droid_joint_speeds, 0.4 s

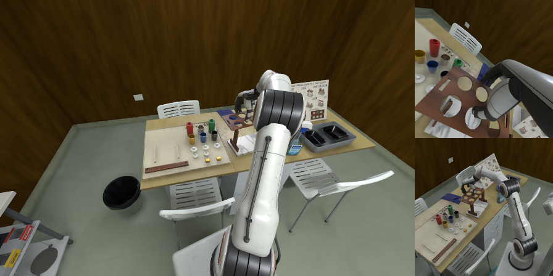R joints 41 35 74 17 53 -69, 674 -403 217, -1 1 -100, 100 -5 -1, 74, tips 22 17 177, 34 112 178, 9 112 178, -15 61 79, -31 60 72. Torso joints 473. Base. Head -24 43. Camera 17 121 794, 66 -29 -69, -40 -91 0

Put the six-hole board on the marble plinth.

[0.13, 0.03, -0.04, 0.00, 0.09, -0.17, 0.57, 0.000, 0.000, 0.000, 0.000, 0.000, 0.000, 0.000, 0.000, 0.000, 0.000, 0.000, 0.000, 0.000, 0.000, 0.000, 0.000, 0.000, 0.000, 0.000, 0.00, 0.00]
